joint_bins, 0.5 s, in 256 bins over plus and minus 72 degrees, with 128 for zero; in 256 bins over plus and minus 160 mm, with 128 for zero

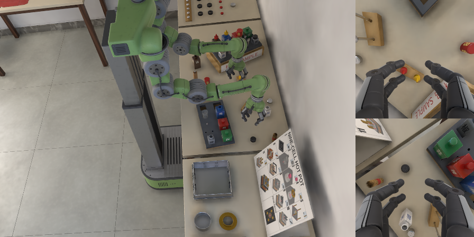R joints -2 1 51 46 123 132 -18, 522 -222 116, -10 -16 -98, -86 51 1, 43, tips 19 -29 147, 18 29 146, -18 29 146, -18 -29 147. L joints -15 -14 57 58 45 -127 24, 476 91 110, 0 0 -100, -81 59 0, 42, tips 18 29 147, 18 -29 147, -18 -29 147, -18 29 147. Torso joints 811. Base. Camera 268 -1223 1612, -8 57 -82, 99 -2 -11

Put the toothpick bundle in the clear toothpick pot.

138 174 92 100 152 89 99 87 128 128 128 128 128 128 128 128 128 128 128 128 128 128 128 128 128 128 128 86 128 128 128 128 128 128 128 128 128 128 128 128 128 128 128 128
